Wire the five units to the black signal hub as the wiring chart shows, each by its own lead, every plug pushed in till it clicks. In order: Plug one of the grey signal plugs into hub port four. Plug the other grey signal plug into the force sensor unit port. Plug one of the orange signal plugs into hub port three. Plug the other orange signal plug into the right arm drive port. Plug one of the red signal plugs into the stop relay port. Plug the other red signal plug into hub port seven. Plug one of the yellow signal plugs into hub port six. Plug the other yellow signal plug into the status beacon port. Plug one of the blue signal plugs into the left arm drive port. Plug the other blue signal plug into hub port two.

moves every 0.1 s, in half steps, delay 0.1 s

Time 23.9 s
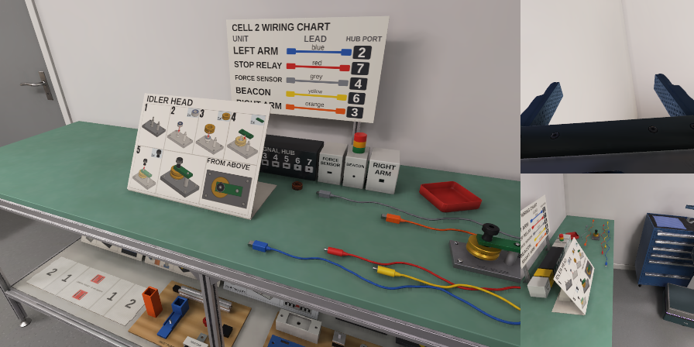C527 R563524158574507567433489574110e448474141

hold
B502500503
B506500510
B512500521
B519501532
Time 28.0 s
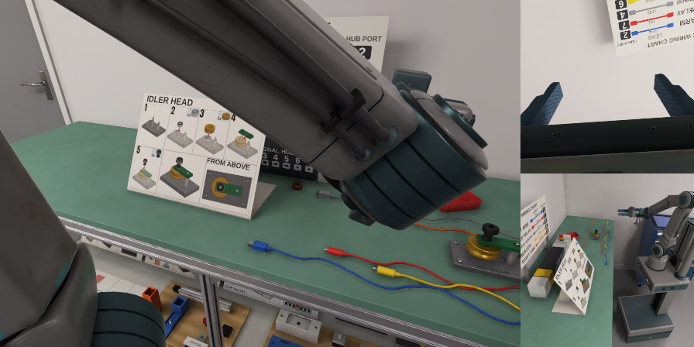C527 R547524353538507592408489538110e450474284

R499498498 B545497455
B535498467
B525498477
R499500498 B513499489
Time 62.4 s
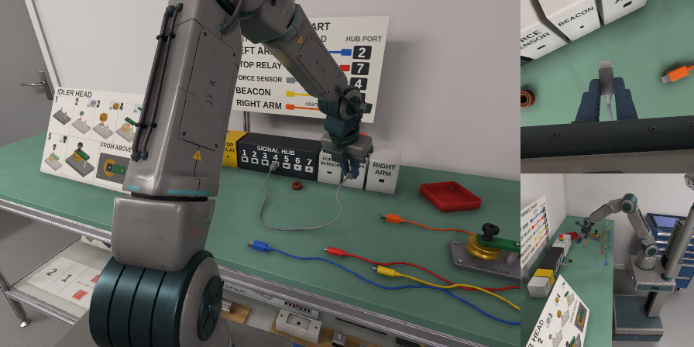C527 R558594430527591531575500434016e488489363

R458532560500464500500
R464534552500468500500
R474536538500478500500
R487534523500488500500
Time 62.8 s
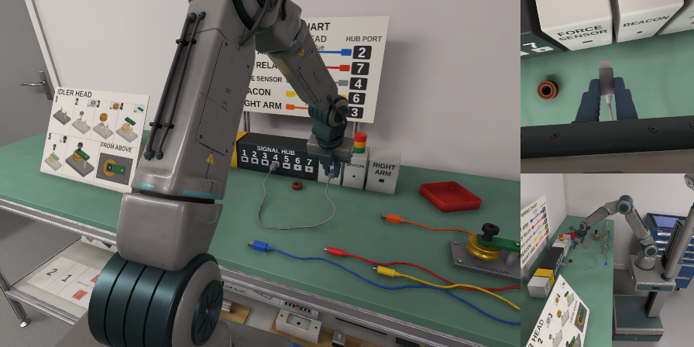C527 R549601443518591537590500456016e494493367

R495530512500494500500
R499520504
R500510500
R500502500
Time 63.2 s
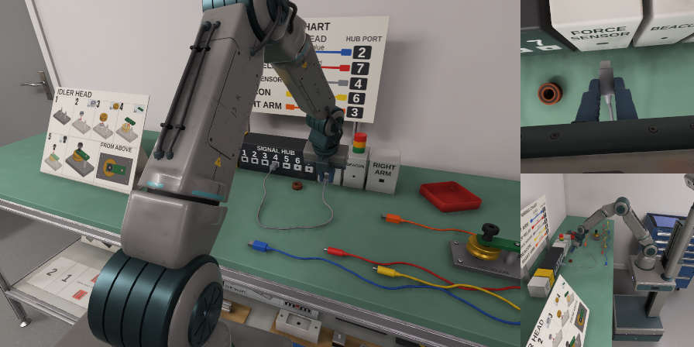C527 R548607446516591538592500462016e497496370

hold
hold
hold
hold
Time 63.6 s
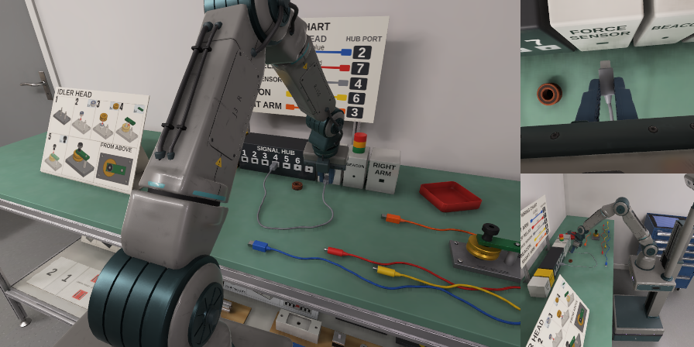C527 R548607446516591538592500462016e497497370

R501498502
R502498506
R503498510502500499500
R502498512
R504496511
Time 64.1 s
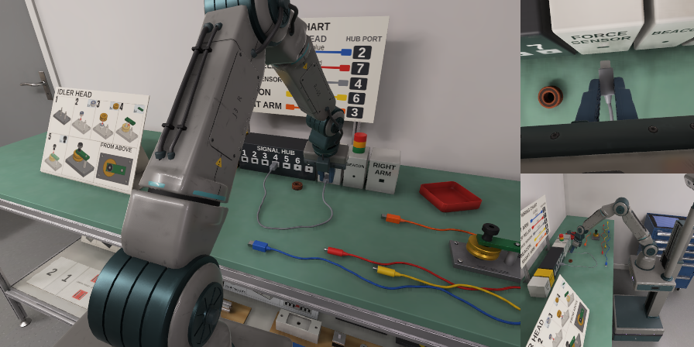C527 R548607447516591539592500462016e497497370

R503496510
R503498510
R503500510
R504500511
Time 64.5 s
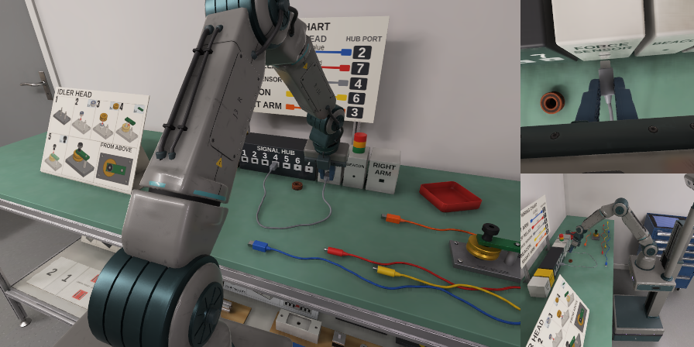C527 R549606450516591539592500462016e497498371

R504500511
R504498511502500499500
R504498511
R506498511
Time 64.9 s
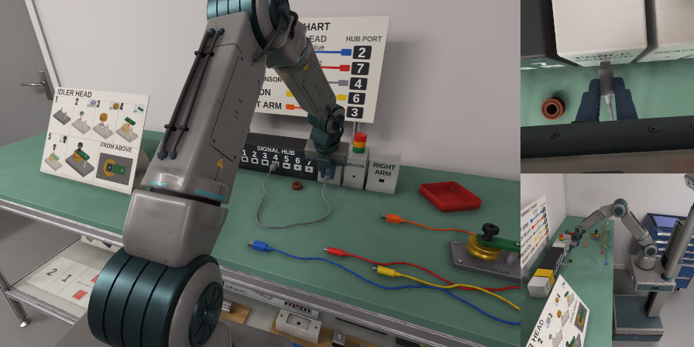C527 R550606451516591539592500462016e497499373

R505498515504500499500
R506498517
R508498518505500496500
R509498520
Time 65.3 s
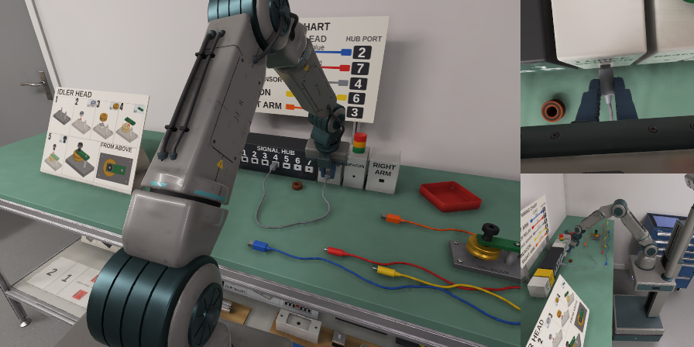C527 R550606452516591539592501461016e498500373

hold
hold
R502498508
R501498502
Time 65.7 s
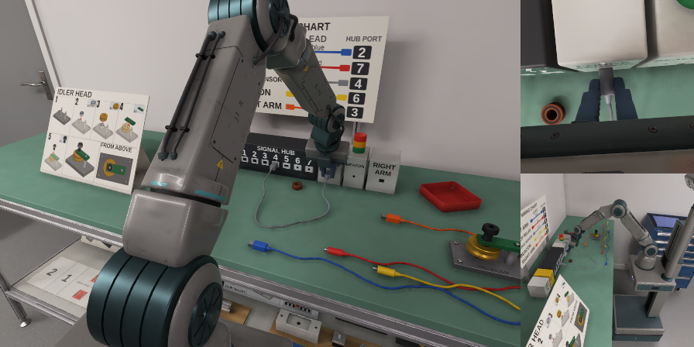C527 R550606453516591539592500461016e498500374

R499498498
R497498497
R497498497
hold
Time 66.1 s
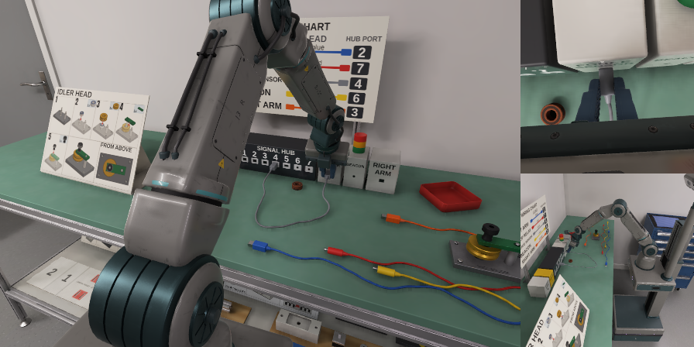C527 R550607453517590541592500461016e498500373

hold
R499498498
hold
hold
hold
R500500500
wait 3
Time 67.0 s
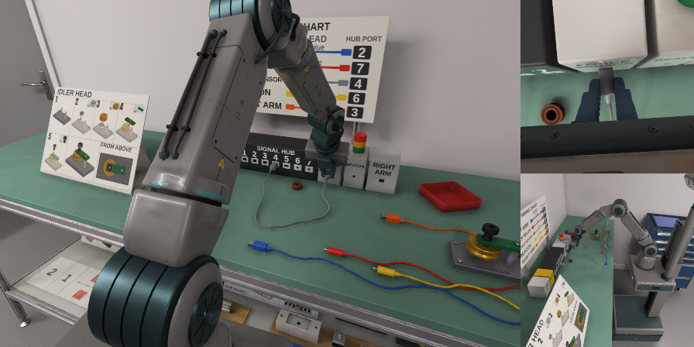C527 R550607453517590541592500462016e498500373

R499500498500500500513
hold
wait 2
R500498500
R499490496
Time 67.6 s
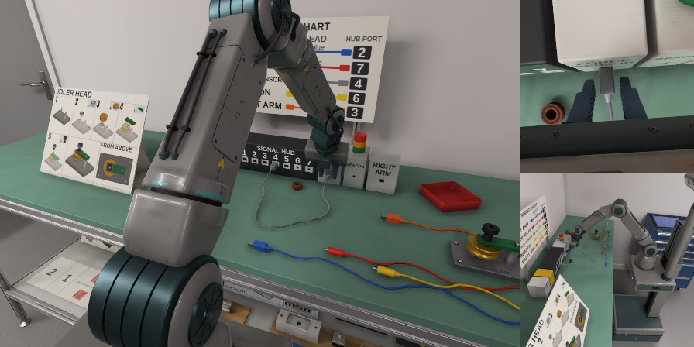C527 R550607453517590541592500462029e498500373

R497482490
R497474484500496500500
R500472481501490502500
R506476479500480500500
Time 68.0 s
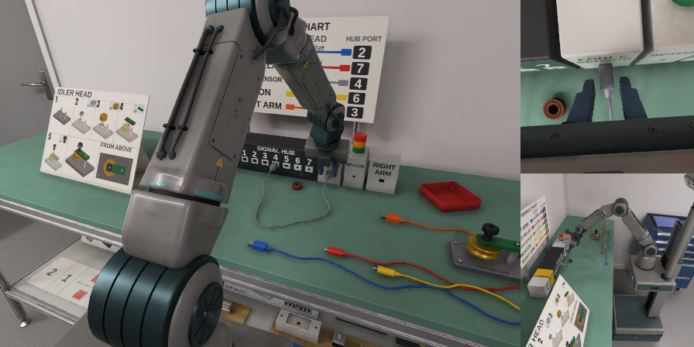C527 R550603451517590541593500463029e497497371

R512484479500472500500
R515492481498466501500
R518496479498462501500
R518498479498460501500
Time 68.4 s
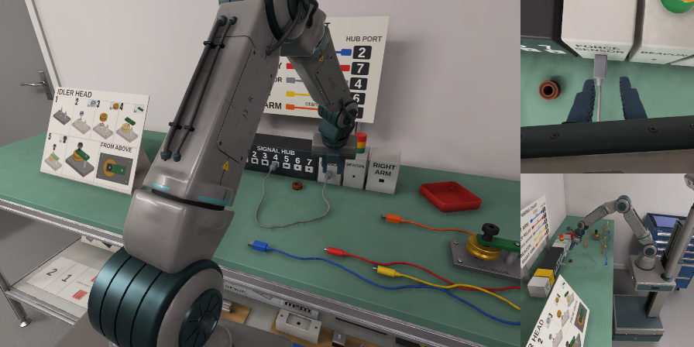C527 R552600447509590543598500480029e504495364

R518500477500460500500
R521500474500462500500
R524500471498462501500
R529500467498460501500
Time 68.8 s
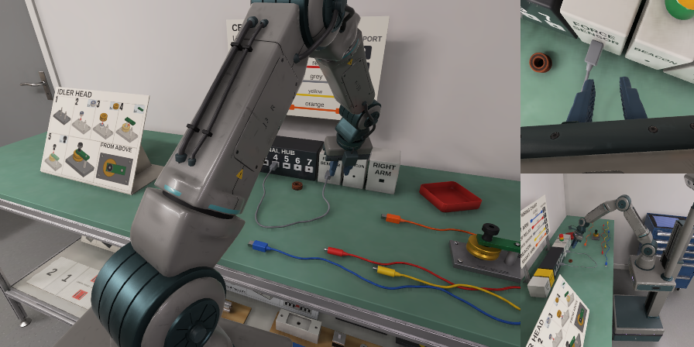C527 R556599442497590544600500508029e514496358

R533500464500460500500
R537502459500462500500
R538502454498462501500
R545502450498462501500
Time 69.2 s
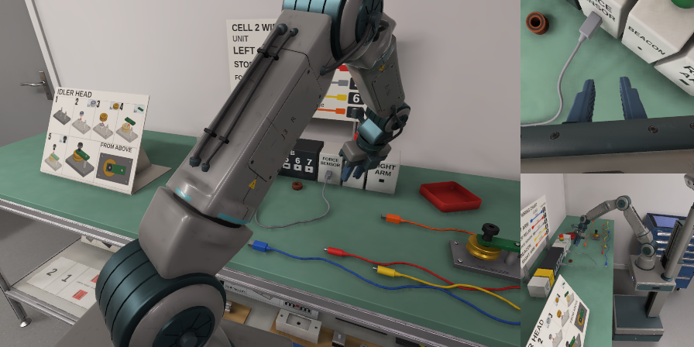C527 R562599435485590541593500536029e523499354

R550504446500460500500
R550502446500460500500
R544504448498462501500
R538504454497462499500
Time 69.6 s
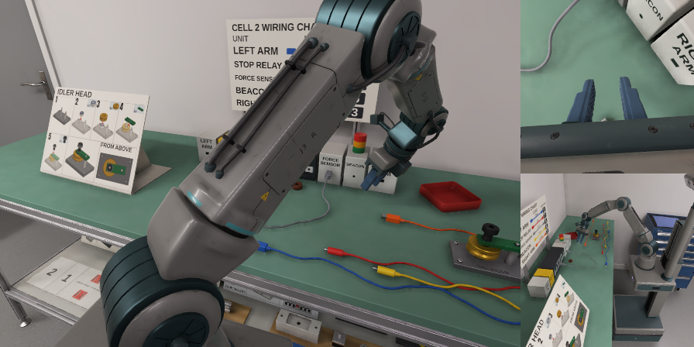C527 R572600424474590535580500560029e532504349

R533504460499462498500
R532504462500460500500
R530504463500462500500
R529504465499464498500
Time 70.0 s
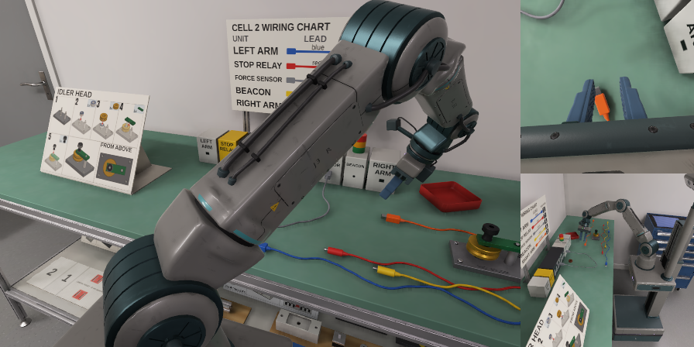C527 R579600415466591526560500580029e539510347

R524502469497470499500
R516502478498478501500
R511502488500486500500
R504500494500492500500
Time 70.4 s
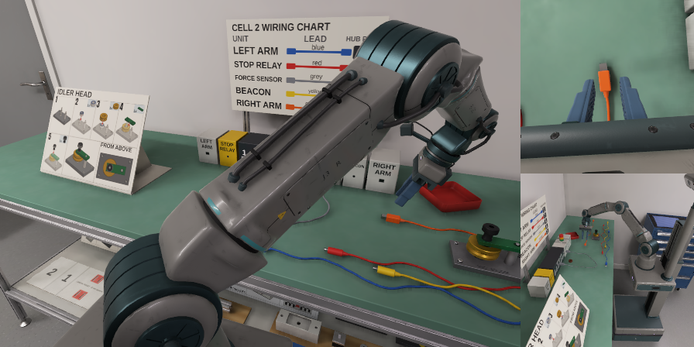C527 R584601409462591517541500591029e543515347

hold
hold
hold
R500502500
R496510501
